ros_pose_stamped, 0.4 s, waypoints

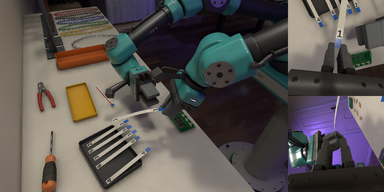R 759 -2 138, -16 99 0, -1 0 -100, 20. L 728 56 137, 46 -11 -88, -25 -97 -1, 10. Camera 912 395 517, -23 -72 -66, -95 30 1
right_pose: {position: {x: 0.7588, y: -0.0024, z: 0.1377}, orientation: {x: -0.706, y: -0.055, z: 0.059, w: 0.704}}
right_gripper: {position: 0.0199}
left_pose: {position: {x: 0.7281, y: 0.0558, z: 0.1371}, orientation: {x: 0.963, y: -0.121, z: 0.240, w: 0.027}}
left_gripper: {position: 0.0105}

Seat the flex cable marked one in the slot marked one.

right_pose: {position: {x: 0.7695, y: 0.0396, z: 0.1411}, orientation: {x: -0.701, y: -0.068, z: 0.051, w: 0.708}}
left_pose: {position: {x: 0.7271, y: 0.0556, z: 0.1369}, orientation: {x: 0.962, y: -0.124, z: 0.240, w: 0.028}}
left_gripper: {position: 0.0082}
